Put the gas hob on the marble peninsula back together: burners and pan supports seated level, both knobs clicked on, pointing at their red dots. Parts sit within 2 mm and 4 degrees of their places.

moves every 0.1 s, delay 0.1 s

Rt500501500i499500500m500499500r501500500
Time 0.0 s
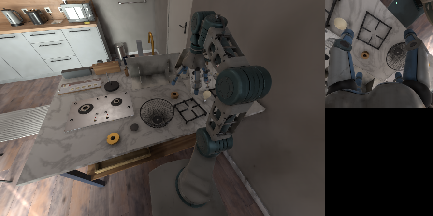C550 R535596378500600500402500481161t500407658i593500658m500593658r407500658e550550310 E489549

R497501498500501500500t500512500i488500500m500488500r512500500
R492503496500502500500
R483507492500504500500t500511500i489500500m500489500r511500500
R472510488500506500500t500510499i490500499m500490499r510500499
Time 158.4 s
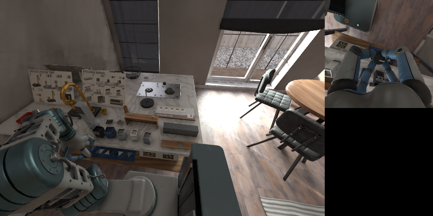C544 R398645317500600500416500554028t500477657i523500657m500524657r476500657e438553263 E417543

B440500501
B443500501
B446500501
B449500501
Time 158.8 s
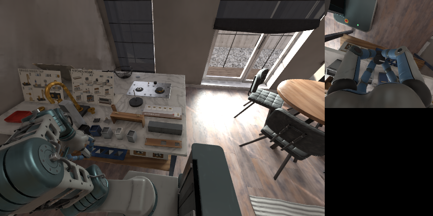C544 R398645317500600500416500554028t500477657i523500657m500524657r476500657e435553264 E417543

B453500501
B457500501
B460500501
B464500501
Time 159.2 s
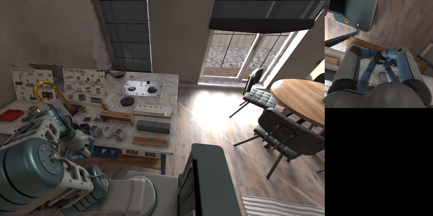C544 R398645317500600500416500554028t500477657i523500657m500524657r476500657e436553264 E417543

B469500501
B474500501
B478500500
B482500500
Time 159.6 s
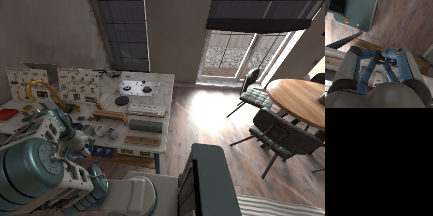C544 R398645317500600500416500554028t500477657i523500657m500524657r476500657e438553263 E417543

B487500500
Rt500519491m499466478r533500479 B492500500
hold
hold
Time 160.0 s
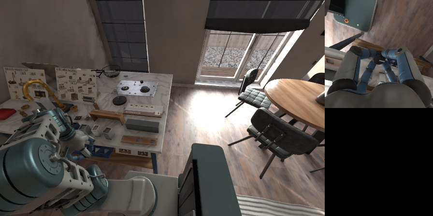C544 R398645317500600500416500554028t500477657i523500657m500524657r477500657e438553263 E417543

hold
hold
hold
B499500501
B498500506
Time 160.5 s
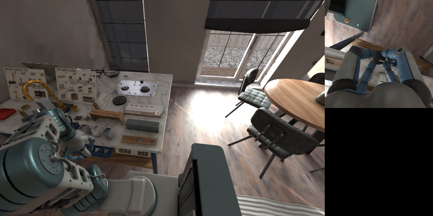C544 R398645317500600500416500554028t500477657i523500657m500524657r477500657e438553263 E417543

B495500512
B492500520
B489500526
B487500533
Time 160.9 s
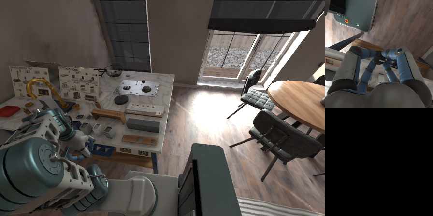C544 R398645317500600500416500554028t500477657i523500657m500524657r477500657e439553263 E417543

R500500499m499466478 B484499539
Rm499466478 B481499545
Rt500518491m499466478 B479499549
Rm499466478 B477499553
